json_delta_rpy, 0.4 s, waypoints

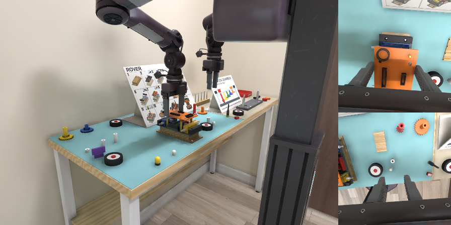R 298 -222 182, 0 0 -100, -3 -100 0, 38. L 350 -3 99, 0 0 -100, -3 -100 0, 83. Base. Camera -202 695 364, 61 -74 -29, -77 -64 1

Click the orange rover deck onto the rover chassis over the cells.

{"right": {"position": {"x": 0.2, "y": 0.3, "z": 0.1}, "grip": 0.34}, "left": {"position": {"x": -2.6, "y": 1.4, "z": -5.6}, "rotation": {"roll": 0.0, "pitch": 0.1, "yaw": 0.5}, "grip": 0.65}, "base": {"forward": 0.1, "left": 0.1, "turn_left": 0.0}}
